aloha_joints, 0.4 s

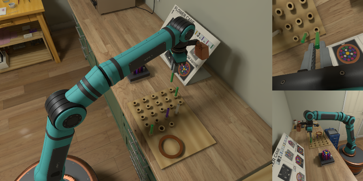R joints -21 20 61 0 99 21, 795 277 178, 0 0 -100, 0 100 0, 11. Camera 444 -363 861, 15 62 -77, 97 -24 0
[-0.361, 0.349, 1.058, -0.002, 1.727, 0.360, 0.10]

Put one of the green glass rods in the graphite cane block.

[-0.473, 0.296, 1.076, -0.002, 1.766, 0.472, 0.00]
